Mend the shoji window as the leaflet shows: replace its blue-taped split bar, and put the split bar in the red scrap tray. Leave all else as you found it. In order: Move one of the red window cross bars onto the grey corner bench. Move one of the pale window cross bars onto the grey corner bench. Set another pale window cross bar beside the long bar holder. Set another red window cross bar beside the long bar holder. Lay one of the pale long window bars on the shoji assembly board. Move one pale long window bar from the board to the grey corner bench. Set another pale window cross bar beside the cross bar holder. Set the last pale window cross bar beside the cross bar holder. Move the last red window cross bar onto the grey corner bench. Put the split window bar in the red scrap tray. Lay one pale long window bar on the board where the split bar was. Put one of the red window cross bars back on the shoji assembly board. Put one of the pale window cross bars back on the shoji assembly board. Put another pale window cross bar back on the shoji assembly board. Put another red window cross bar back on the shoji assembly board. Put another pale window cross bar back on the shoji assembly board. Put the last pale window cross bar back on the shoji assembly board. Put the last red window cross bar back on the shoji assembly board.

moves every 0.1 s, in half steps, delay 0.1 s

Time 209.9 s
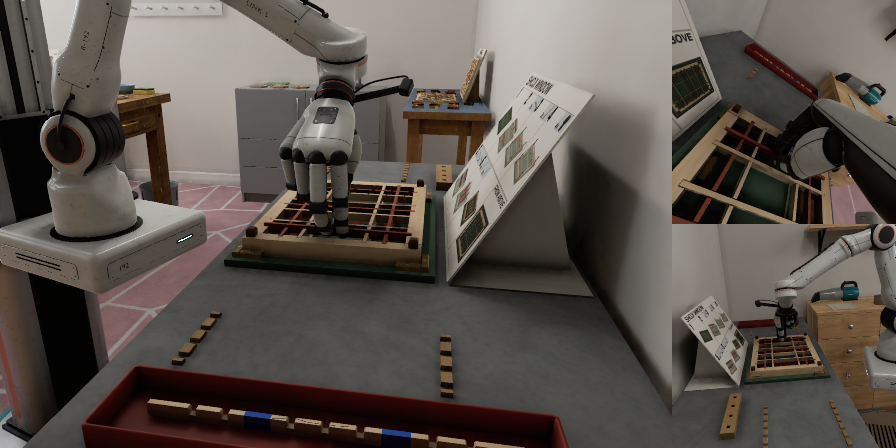C520 R501571439501600495475495403001t521556677i533577678m508579678r486561579l469560572e410463487

R497504498t501504499i500498499m500498499
Rt500499500i500501500m500501500
Rt500499500
Rt500499500i499502500m500502500
Rt500498500i500502500m500503500
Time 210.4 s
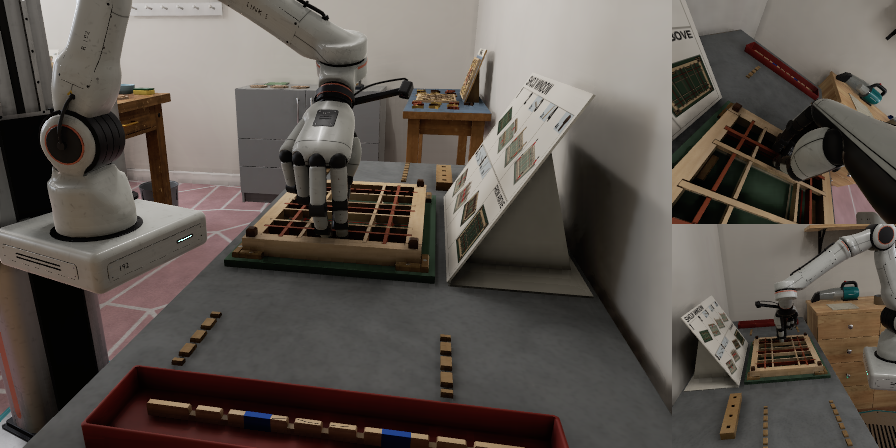C520 R500572439501600495475495403004t521553677i534578679m508580678r486561579l469560572e411463486

Rt500497500i500504500m500504500
Rt500497499m500502500
Ri500504500m500499500r500499502l500499502
R499494502i500502500m500499500
R499486502t500498501
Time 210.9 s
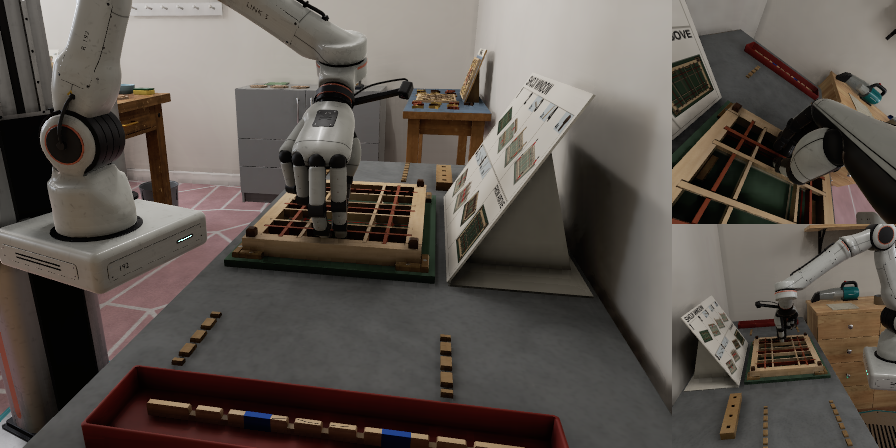C520 R500572439501600495475495403010t521551676i534583679m508582678r486560581l468559573e411463486

R497472501t500497501
R497458501t500498501r500500501l501500501
R499440512t501495500i500505500m500506500r500497504l501499502
R500424532t501490500i500511500m500512500r500496505l502497505
R499420548t501485500i500515500m501516500r500496506l501497505
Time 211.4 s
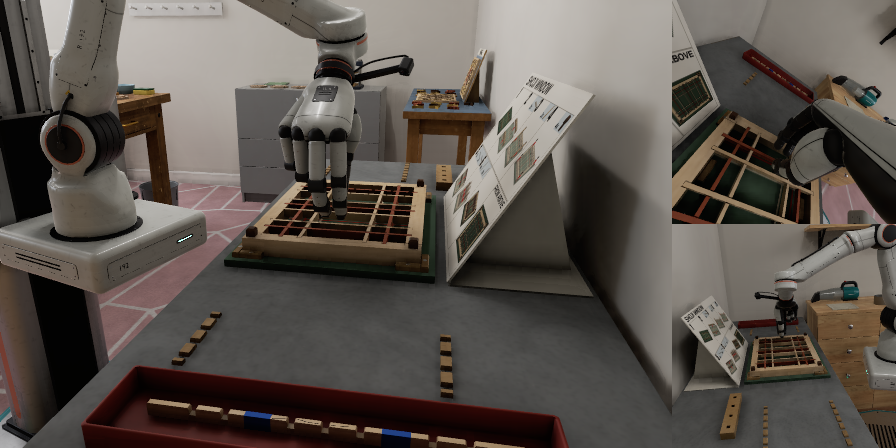C520 R500561441502600495475495403018t521546677i533586679m508586678r486558584l469558575e407462487

R500424556t500489500r500498505l501497505
R500442553l500500502
R499458540r500500503l501500503
R498476523
Rr500501502l501500503
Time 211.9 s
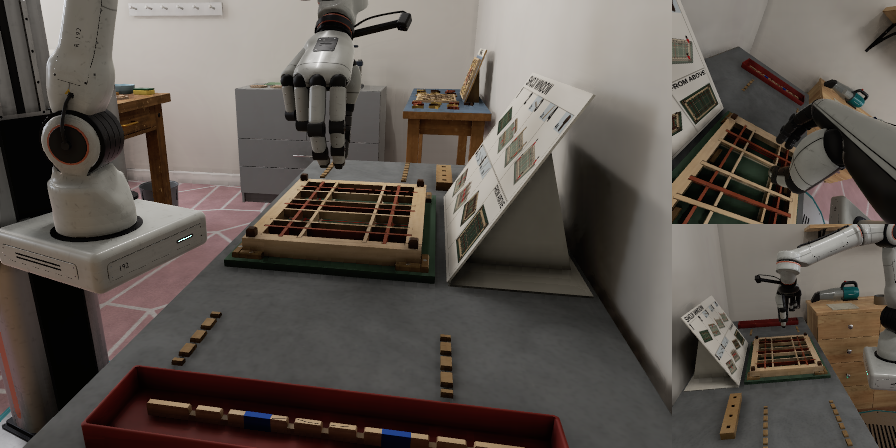C520 R501545453502600494475495403045t521534677i534599679m509600678r486555591l470555582e402460490

R499498502500500500500r500501502l500500502
Rl500501502
Rr500501502
hold
hold
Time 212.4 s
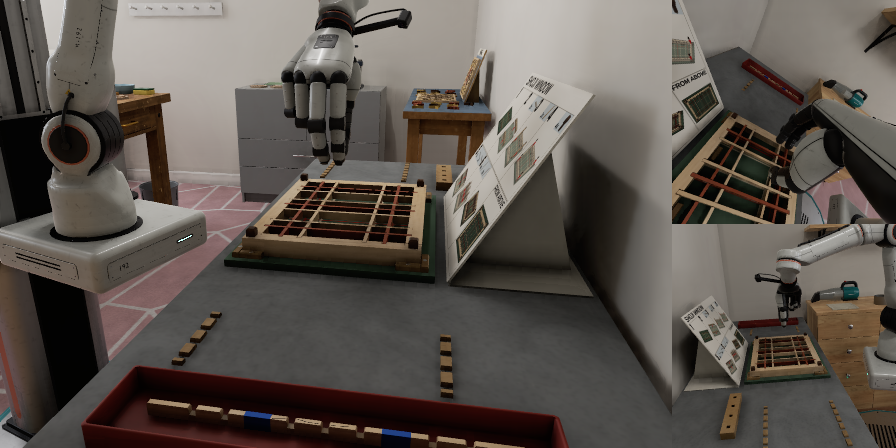C520 R501544454502600494475495403045t521533677i534599679m509600678r486557594l470556585e402460490

hold
hold
hold
hold
hold
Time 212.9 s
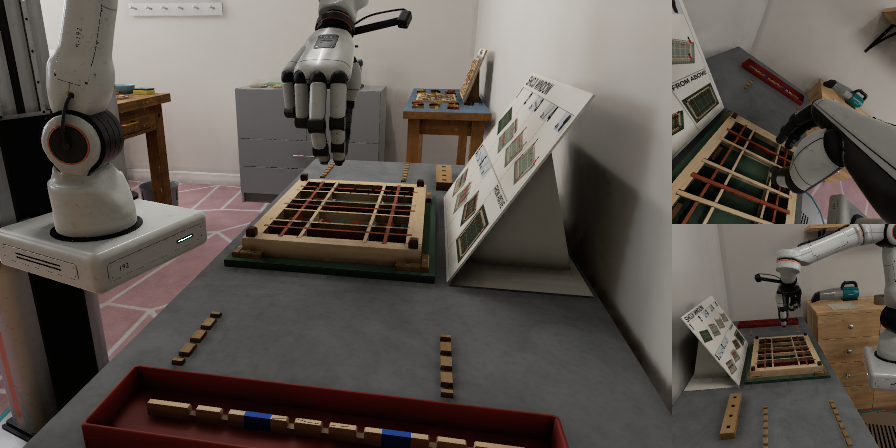C520 R501544454502600494475495403045t521533677i534599679m509600678r486557594l470556585e402460490

done
